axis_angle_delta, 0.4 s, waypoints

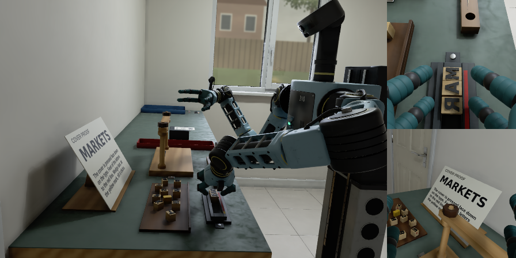R 453 -280 283, 67 74 -7, 74 -65 19, 112, tips 19 -66 131, 19 66 131, -19 66 131, -19 -66 131. L 385 79 55, 2 -72 -69, -100 -2 0, 37, tips 19 27 131, 19 -26 131, -19 -26 131, -19 26 131. Base. Camera 496 932 403, -4 -98 -19, -100 3 5

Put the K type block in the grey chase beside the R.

right position: -0.1 0.0 0.0; rotation: -0.06 -1.00 -0.07 0.1
left position: 5.1 1.7 2.6; rotation: -0.11 -0.01 0.99 14.6; gripper: 3.2; thumb: 0.0 -0.1 0.0; index: 0.0 0.1 0.0; middle: 0.0 0.0 0.0; ring: 0.0 -0.1 0.0
base: 0.0 0.0 0.0
